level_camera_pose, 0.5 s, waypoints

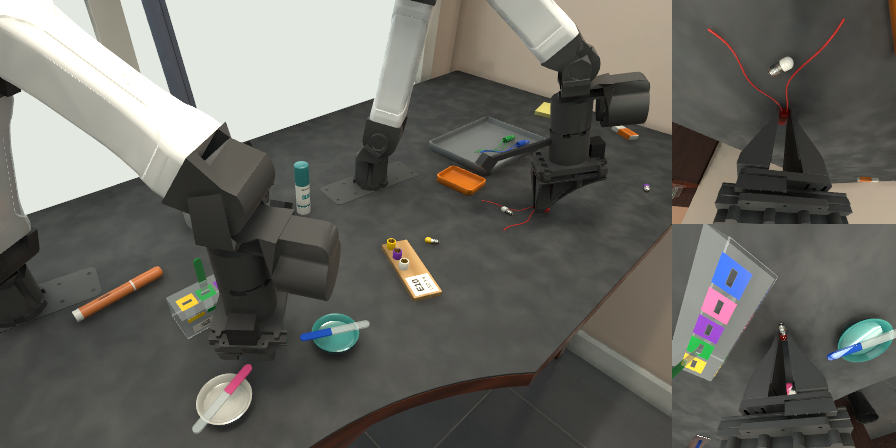R -91 434 361, 0 100 9, 100 1 -3, 9. L 360 434 615, 25 97 -3, 13 0 99, 13. Camera 447, 0 61 79, 100 0 0
R477608340500600509600501497009 L590608404525597497513500599013

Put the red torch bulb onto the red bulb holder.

R477605340500600509600500496004 L590604404525597496514501599003
